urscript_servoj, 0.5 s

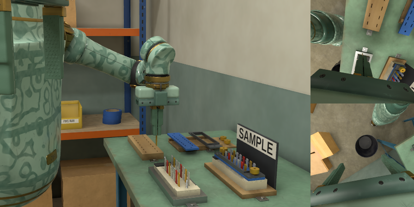R joints 19 136 -15 106 162 -94 29, 341 -482 337, 0 0 -100, 0 100 0, 110. L joints 65 40 -60 125 128 -141 63, 385 166 113, -1 1 -100, 92 40 -1, 1. Torso joints 322. Base. Camera 528 -878 384, -14 97 -18, 99 14 1
servoj([0.3247, 2.3735, -0.2682, 1.8538, 2.8278, -1.6454, 0.5060]) # right
rq_move(0) # right
servoj([1.1330, 0.7023, -1.0557, 2.1774, 2.2381, -2.4627, 1.1067]) # left
rq_move(254) # left
set_torso([0.322])
set_base([0.000, 0.000, 0.0000])

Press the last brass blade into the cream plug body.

servoj([0.3276, 2.3741, -0.2692, 1.8537, 2.8304, -1.6472, 0.5054]) # right
servoj([1.1102, 0.5145, -1.1218, 1.9980, 2.0551, -2.3986, 1.0452]) # left
